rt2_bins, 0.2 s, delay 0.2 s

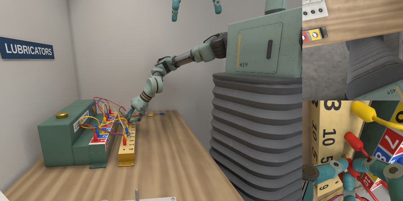R 475 -421 75, 48 -41 -78, 60 -50 63, 11, tips 0 -16 147, 12 2 143, -12 1 144. L 382 -22 518, 0 0 -100, 0 -100 0, 142, tips 0 82 147, 71 -41 147, -71 -41 147. Base. Camera 713 441 384, -39 -89 -23, -91 40 -3

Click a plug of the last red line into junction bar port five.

0 128 128 125 128 128 128 255 128 128 128 128 128 128 128 128 128 128 128 128 128 128 128 0 128 128 128 128 128 128 128 128 128 128 128 128
